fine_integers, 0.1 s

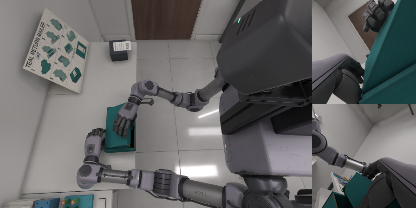R 468 -25 926, 17 76 -63, 25 58 77, 80, tips 16 -6 125, 24 90 125, 5 88 125, -14 88 122, -36 85 110. L 600 -14 844, -2 -58 -81, -11 81 -58, 30, tips 15 -25 125, 23 -70 125, 5 -69 125, -13 -70 121, -33 -70 109. Base. Camera 343 151 1667, -1 -41 -91, -100 -5 3
46784,-2494,92555,4728,27565,13302,7974,1649,-566,12456,2448,9050,12542,500,8766,12542,-1446,8809,12189,-3610,8539,10987,59985,-1378,84444,1571,-29343,9428,2985,1537,-2462,12477,2253,-6981,12520,500,-6912,12541,-1285,-7014,12128,-3291,-7017,10938,0,0,0

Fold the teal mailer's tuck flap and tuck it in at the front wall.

46745,-2784,92263,4980,27585,13457,7620,1479,-544,12453,2459,9369,12546,500,7666,12542,-1346,7809,12189,-3410,7639,10887,59932,-1435,84465,1531,-29350,9440,3047,1516,-2540,12417,2240,-7059,12549,500,-6928,12582,-1311,-7007,12132,-3308,-6996,10937,-4,-4,-1
